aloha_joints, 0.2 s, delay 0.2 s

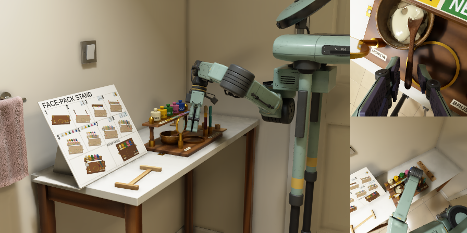R joints -85 113 71 134 74 101 106, 543 137 880, 3 33 -94, 39 -87 -29, 28. Torso joints 543. Base. Camera -208 1742 1324, 45 -87 -22, -89 -46 0
[-1.477, 1.974, 1.237, 2.331, 1.287, 1.764, 1.847, 0.23, 0.543, 0.000, 0.000, 0.000]

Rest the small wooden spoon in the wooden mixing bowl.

[-1.454, 1.972, 1.160, 2.305, 1.232, 1.833, 1.833, 0.23, 0.544, 0.000, 0.000, 0.000]
